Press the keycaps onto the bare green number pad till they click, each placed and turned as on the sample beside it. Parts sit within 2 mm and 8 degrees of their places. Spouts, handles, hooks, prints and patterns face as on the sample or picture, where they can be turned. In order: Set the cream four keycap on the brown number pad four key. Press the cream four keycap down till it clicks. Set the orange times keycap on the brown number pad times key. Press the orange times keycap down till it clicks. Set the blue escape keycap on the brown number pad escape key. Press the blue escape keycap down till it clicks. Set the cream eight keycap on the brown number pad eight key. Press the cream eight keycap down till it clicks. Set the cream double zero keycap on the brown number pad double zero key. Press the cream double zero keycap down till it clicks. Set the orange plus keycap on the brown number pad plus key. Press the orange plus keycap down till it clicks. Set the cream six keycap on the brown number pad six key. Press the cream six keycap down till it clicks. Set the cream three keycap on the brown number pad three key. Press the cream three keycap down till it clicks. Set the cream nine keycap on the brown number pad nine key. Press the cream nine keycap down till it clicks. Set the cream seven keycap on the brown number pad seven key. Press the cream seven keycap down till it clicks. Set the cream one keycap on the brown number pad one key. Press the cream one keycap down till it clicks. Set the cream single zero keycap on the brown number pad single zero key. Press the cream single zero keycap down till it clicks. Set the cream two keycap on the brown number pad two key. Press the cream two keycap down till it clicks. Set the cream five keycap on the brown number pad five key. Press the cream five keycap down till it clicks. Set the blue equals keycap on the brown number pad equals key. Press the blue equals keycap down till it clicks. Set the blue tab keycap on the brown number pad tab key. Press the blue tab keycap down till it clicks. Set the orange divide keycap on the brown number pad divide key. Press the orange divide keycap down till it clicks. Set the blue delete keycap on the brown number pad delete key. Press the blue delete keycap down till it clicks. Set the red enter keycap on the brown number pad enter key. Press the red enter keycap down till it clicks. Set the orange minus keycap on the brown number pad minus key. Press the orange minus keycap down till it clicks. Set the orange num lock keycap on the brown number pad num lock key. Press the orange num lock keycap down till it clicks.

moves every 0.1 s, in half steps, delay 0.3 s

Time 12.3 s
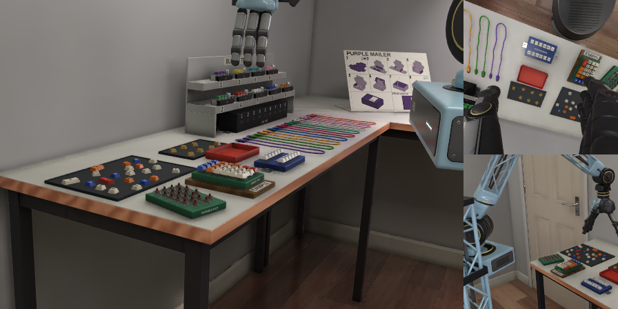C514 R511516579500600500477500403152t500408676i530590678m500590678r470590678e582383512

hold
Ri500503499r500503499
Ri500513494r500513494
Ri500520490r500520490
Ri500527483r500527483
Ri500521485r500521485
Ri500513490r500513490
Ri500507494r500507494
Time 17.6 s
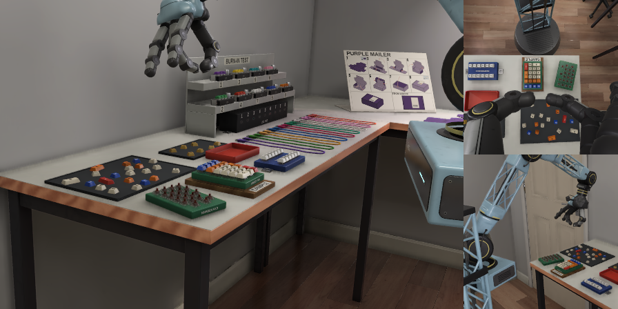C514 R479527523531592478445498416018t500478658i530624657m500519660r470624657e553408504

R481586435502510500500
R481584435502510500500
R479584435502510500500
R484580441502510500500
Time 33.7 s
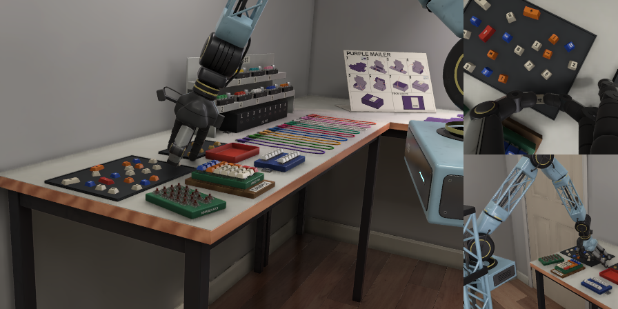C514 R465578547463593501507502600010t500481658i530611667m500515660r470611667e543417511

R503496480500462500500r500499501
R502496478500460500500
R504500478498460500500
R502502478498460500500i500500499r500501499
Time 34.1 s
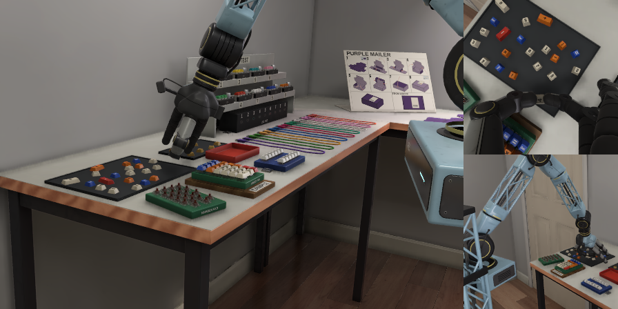C514 R465573544463593495488501599010t500481658i530611668m500515660r470611668e547415510

R504502478498460500500
R502500476500460500500i500499500r500501499
R502500478500462500500r500499501
R502500478500462500500
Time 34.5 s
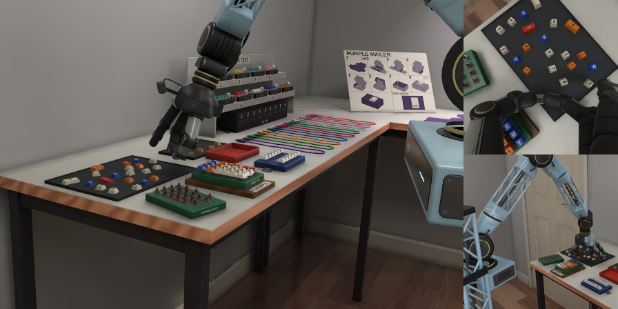C514 R466573539466593485464501593010t500481658i530610669m500515660r470610668e548416513

R502498476498460500500
R502498476498460500500r500501499
R502500478500460500500
R502502476500460500500
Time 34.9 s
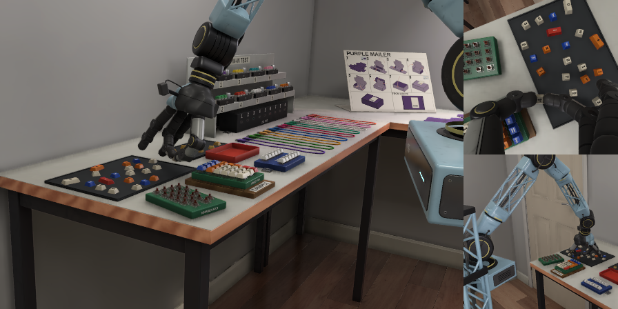C514 R467573533472593476437501577010t500481658i530609668m500515660r470610668e548417516

R502500476500460498500r500499500
R504500478500462498500
R502500478500462500500
R502500478498462500500
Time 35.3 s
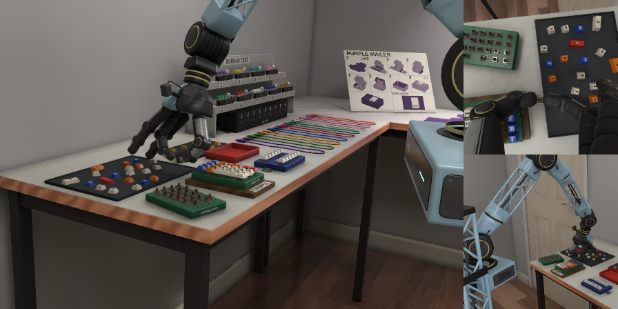C514 R467573529479593469419501559010t500481658i530609668m500515660r470611668e547419517

R502500478498460500500
R504500478500460500500
R502498478500460500500
R502498478500460498500
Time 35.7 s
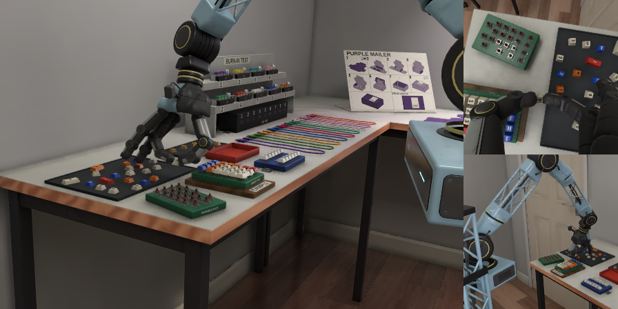C514 R468573524490593464405502531010t500481658i530609668m500515660r470610668e544421518

R502500478500460498500
R504500476500462500500
R504500478500462500500
R502500478500460500500
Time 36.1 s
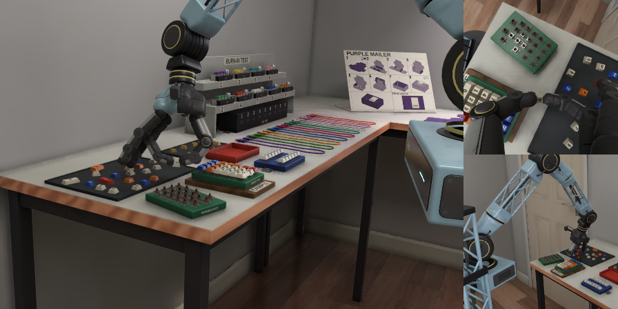C514 R469573520499593463400502506010t500481658i530609668m500515660r470610668e542422518

R502500478500460500500
R504500476500460498500
R504500478500462498500
R502500478500462500500
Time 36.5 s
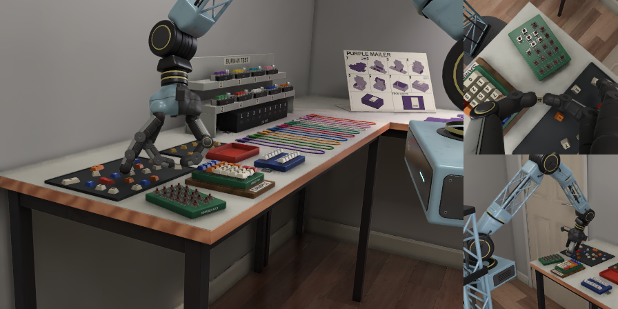C514 R470573515511593464403501475010t500481658i530609668m500515660r470610668e538424516

R502498478500460500500
R502498476500460500500
R502500478500460500500
R504500478500460500500
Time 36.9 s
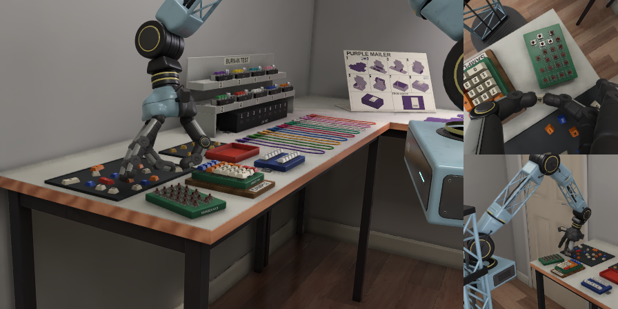C514 R471573510520593469414502449010t500481658i530609668m500515660r470610668e535425514

R504500478500460498500
R502500478500462498500
R502500478500462500500
R502500478500460500500
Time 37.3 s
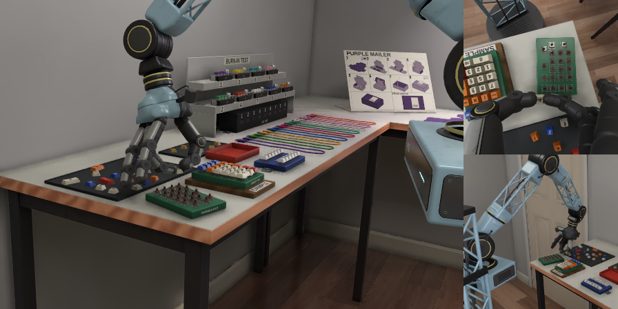C514 R472572506527593475430502429010t500481658i530609668m500515660r470610668e533425512

R502500476500460500500
R502500478500460500500
R504498478500462500500
R504498478500462500500
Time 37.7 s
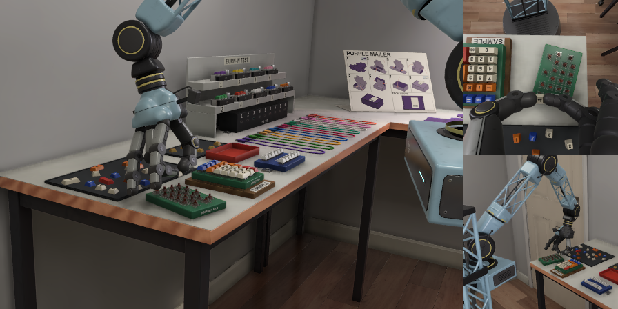C514 R472572502534593483452502412010t500481658i530609668m500515660r470610668e530426509

R504500478500460500500
R502500478500460500500
R502500478500460500500
R503498480500460500500
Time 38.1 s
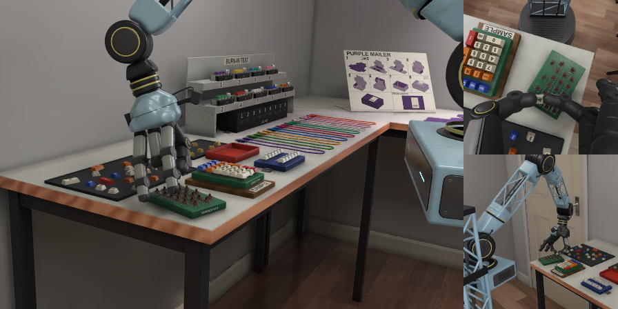C514 R473572497537593495482502402010t500481658i530609668m500515660r470610668e528425504

R502498478500460500500
R502498478500462500500
R502500478500462500500
R504500478500460500500
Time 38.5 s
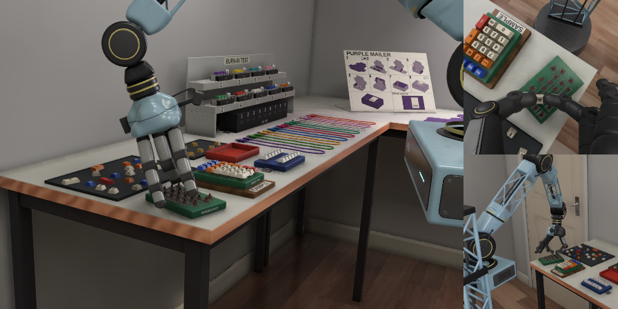C514 R474572493537593504507501400010t500481658i530609668m500515660r470610668e527424501

R502500478500460500500
R503500480500462500500
R503500480500462500500
R502500478500462500500
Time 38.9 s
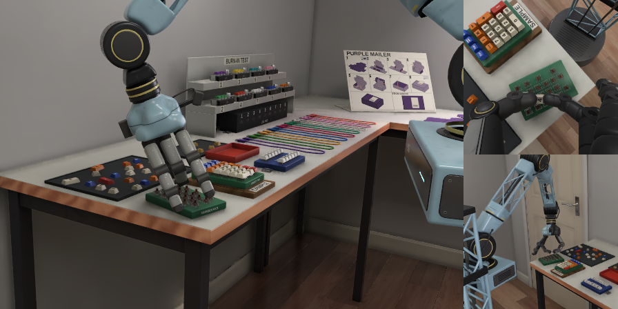C514 R474572489535593514535501406010t500481658i530609668m500515660r470610668e526423497

R503502480500464500500
R503506484500470500500
R503512490500480500500
R500516494500490500500
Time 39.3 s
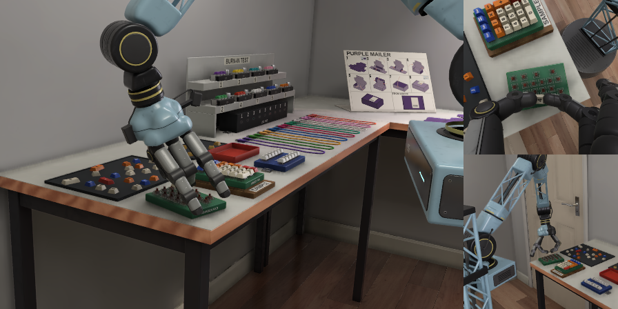C514 R475572484530593523559501420010t500481658i530609668m500515660r470610668e526421494

R500512498
hold
hold
hold
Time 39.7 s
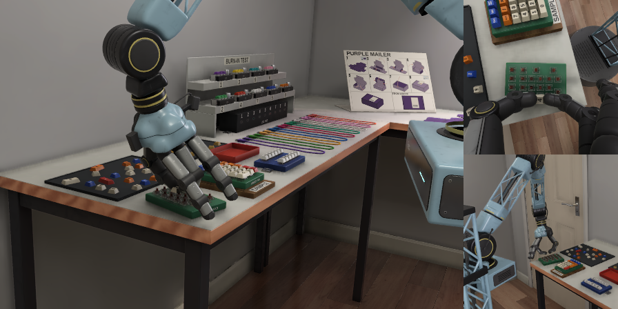C514 R475575482526593528572501430010t500481658i530609668m500515660r470610668e524422492

hold
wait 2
R502506502
R502510504
R502512502
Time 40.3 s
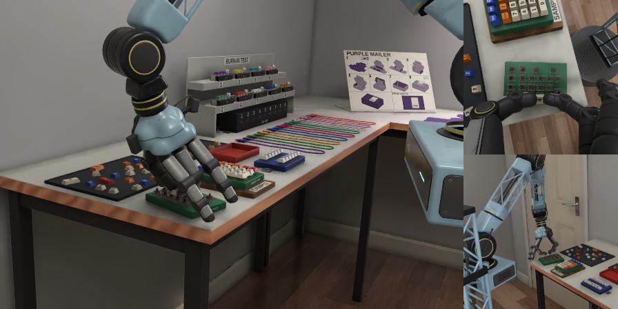C514 R475575482526593528571501430010t500481658i530609668m500515660r470610668e524422492

R500510500
R500506500
R500504500
hold
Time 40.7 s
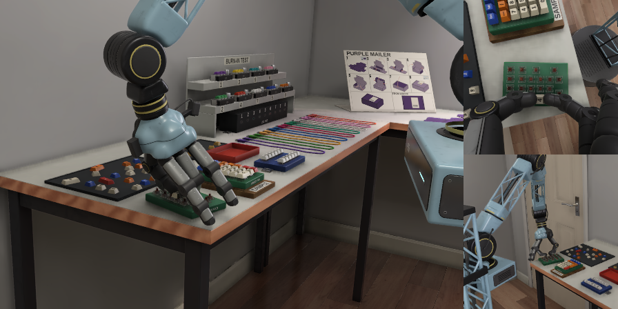C514 R475577482526593528571501430010t500481658i530609668m500515660r470610668e524422492

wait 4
R502502502
R504502502
hold
hold
Rt500503499
